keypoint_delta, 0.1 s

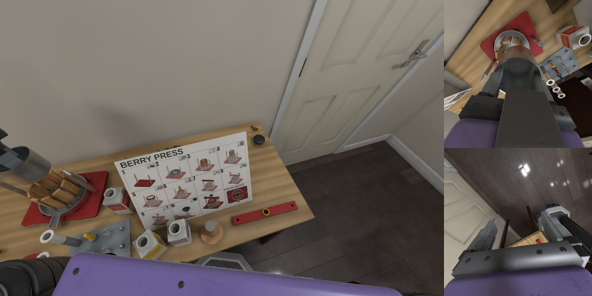R 706 367 260, 0 100 0, -15 0 -99, 94. L -595 438 269, 1 100 -1, 83 -1 -55, 62. Base. Head 6 54. Camera 721, 0 81 58, 100 0 0

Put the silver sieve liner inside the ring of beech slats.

R500500500 L469562495502501499494499504 B500500500
